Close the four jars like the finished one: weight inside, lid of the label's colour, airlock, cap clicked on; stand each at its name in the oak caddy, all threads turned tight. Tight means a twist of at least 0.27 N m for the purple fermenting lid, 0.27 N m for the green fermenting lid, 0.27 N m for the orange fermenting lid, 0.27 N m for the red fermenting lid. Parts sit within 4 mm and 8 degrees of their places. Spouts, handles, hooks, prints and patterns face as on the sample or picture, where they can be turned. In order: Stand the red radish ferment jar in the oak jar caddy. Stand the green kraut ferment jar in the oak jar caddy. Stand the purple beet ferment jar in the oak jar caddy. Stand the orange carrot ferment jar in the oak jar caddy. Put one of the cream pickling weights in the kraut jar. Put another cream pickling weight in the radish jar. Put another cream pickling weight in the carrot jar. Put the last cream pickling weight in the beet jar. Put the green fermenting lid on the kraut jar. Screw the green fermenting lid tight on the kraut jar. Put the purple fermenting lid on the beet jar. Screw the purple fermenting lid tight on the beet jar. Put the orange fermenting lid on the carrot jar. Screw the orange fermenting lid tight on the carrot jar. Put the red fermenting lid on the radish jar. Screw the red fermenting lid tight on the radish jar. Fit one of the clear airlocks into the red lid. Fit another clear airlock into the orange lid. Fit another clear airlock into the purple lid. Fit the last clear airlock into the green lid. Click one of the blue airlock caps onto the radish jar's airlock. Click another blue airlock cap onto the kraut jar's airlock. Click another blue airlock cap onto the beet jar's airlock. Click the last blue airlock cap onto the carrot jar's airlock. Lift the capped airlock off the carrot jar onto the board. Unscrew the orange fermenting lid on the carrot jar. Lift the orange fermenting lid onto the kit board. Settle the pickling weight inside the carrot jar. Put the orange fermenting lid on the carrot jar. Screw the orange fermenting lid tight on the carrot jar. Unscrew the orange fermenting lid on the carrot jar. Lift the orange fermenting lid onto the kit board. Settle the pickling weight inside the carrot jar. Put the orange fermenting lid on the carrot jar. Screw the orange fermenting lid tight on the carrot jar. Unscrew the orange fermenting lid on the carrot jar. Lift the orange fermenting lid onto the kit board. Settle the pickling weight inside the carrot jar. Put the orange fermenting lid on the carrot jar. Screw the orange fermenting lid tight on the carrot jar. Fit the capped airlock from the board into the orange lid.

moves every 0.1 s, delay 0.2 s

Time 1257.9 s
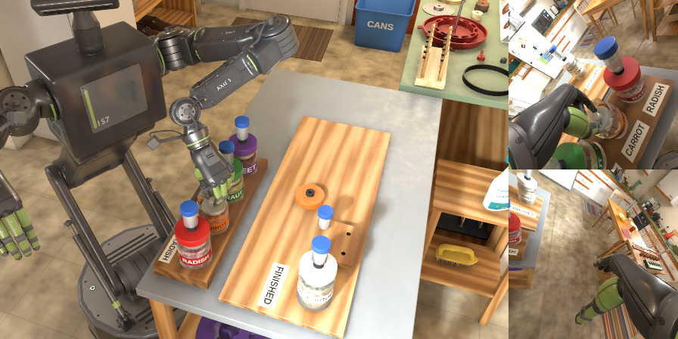C543 R391679400500600500565500424096t515488623i521606624m504606625r487607622l472604602e313674422 L478719457500600500435500576007t515469624i516438625m506456572r490460564l479461558e517647523

L499499502t501488497m500500497r500500497l500500498
L499500501t501490498i501507498m500500497r500500497l500500498
L499500501t501494499i501504499m500500497l500500498
Lt501495499m500500497r500499498l500499498
